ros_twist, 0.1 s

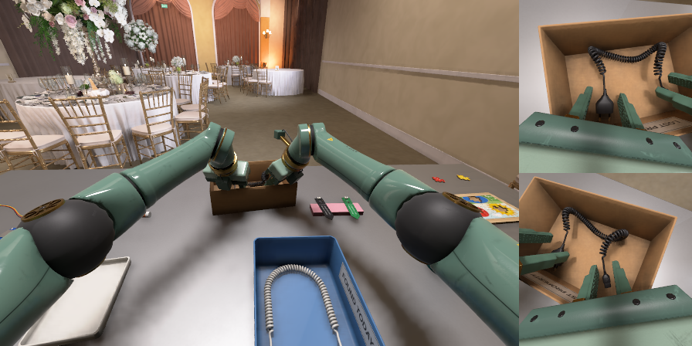R 793 -66 46, 42 38 -82, 68 -73 1, 25. L 778 46 40, 47 -11 -88, -24 -97 -1, 46. Base. Camera 231 -4 392, 88 -4 -48, -5 -100 0

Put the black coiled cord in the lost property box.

right_twist: {linear: {x: 0.000, y: 0.000, z: 0.000}, angular: {x: 0.00, y: 0.00, z: 0.00}}
right_gripper: {position: 0.031}
left_twist: {linear: {x: 0.000, y: 0.000, z: 0.000}, angular: {x: 0.00, y: 0.00, z: 0.00}}
left_gripper: {position: 0.049}
cmd_vel: {linear: {x: 0.000, y: 0.000}, angular: {z: 0.00}}
